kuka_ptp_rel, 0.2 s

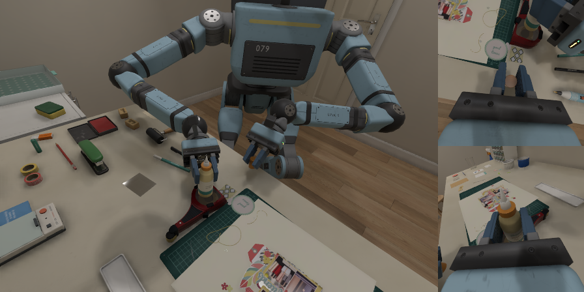R joints 57 52 -74 105 -15 -36 -93, 714 -260 105, 96 26 -14, 26 -96 0, 34. L joints 65 10 -78 94 29 -59 -131, 628 -133 83, 62 -50 -61, -63 -78 0, 20. Torso joints 149. Camera 1094 -244 493, -79 2 -61, -2 100 6

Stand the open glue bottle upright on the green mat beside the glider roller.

R: PTP_REL {A1 0.16, A2 -3.42, A3 0.74, A4 -3.07, A5 -0.01, A6 -7.85, A7 -0.04}
R: GRIP(24.9)
L: PTP_REL {A1 -2.92, A2 1.00, A3 -0.71, A4 0.50, A5 -4.90, A6 -0.45, A7 3.52}
L: GRIP(0.3)
